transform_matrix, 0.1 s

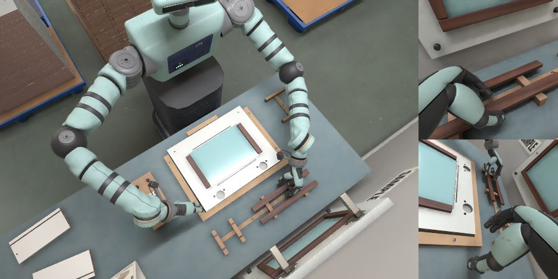R 568 -301 110, -7 5 -100, 58 82 0, 56, tips 13 7 104, 20 74 105, 5 76 105. L 701 39 40, -1 -54 -84, -100 1 0, 19, tips 13 -18 104, 13 -61 105, 5 -37 62. Base. Camera 681 -288 1027, -29 19 -94, 55 83 0
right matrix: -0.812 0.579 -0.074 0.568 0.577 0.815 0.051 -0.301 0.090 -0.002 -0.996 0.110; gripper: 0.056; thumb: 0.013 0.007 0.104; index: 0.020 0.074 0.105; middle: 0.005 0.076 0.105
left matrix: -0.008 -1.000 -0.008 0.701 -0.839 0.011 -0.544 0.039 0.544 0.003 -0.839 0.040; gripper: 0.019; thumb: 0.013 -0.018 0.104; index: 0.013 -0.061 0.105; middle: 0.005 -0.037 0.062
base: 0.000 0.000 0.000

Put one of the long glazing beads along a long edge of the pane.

right gripper: 0.037; thumb: 0.013 0.014 0.104; index: 0.020 0.061 0.105; middle: 0.005 0.064 0.105
left matrix: -0.008 -1.000 -0.007 0.700 -0.840 0.011 -0.543 0.037 0.543 0.002 -0.840 0.031; gripper: 0.013; thumb: 0.013 -0.023 0.104; index: 0.013 -0.057 0.105; middle: 0.005 -0.037 0.063
